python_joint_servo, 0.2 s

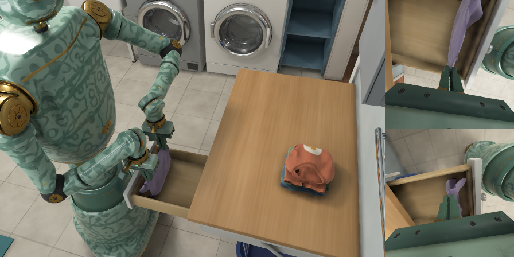R joints 8 6 -36 118 131 143 72, 319 -78 825, 8 6 -100, -100 0 -8, 3. L joints 56 29 -91 117 77 -102 31, 321 67 827, 8 -6 -99, -100 0 -8, 4. Torso joints 365. Base. Camera 724 -656 1790, -24 64 -73, 96 29 -6
right.servo_j([0.132, 0.107, -0.627, 2.059, 2.278, 2.493, 1.264])
right.gripper.move(0.003)
left.servo_j([0.977, 0.504, -1.582, 2.043, 1.347, -1.785, 0.541])
left.gripper.move(0.004)
torso.move(0.365)
base.move(0.000, 0.000, 0.000)

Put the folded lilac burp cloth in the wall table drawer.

right.servo_j([0.125, 0.077, -0.591, 2.008, 2.301, 2.425, 1.264])
right.gripper.move(0.000)
left.servo_j([0.964, 0.497, -1.572, 1.989, 1.325, -1.741, 0.477])
left.gripper.move(0.000)
